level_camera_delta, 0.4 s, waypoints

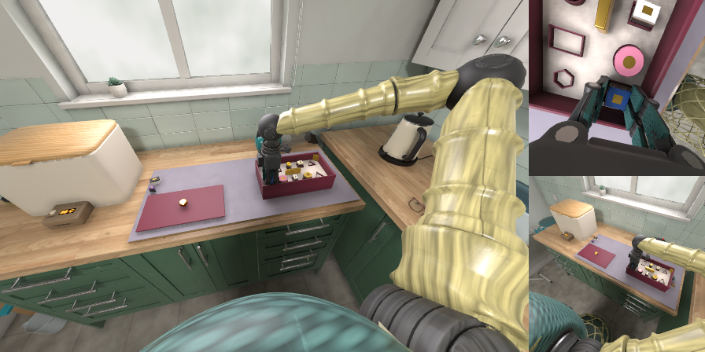R 24 501 529, 0 100 0, 21 0 -98, 37. Base. Head -20 42. Camera 583, 0 67 74, 100 0 0

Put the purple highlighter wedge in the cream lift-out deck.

R500497499500500500499 B500500500
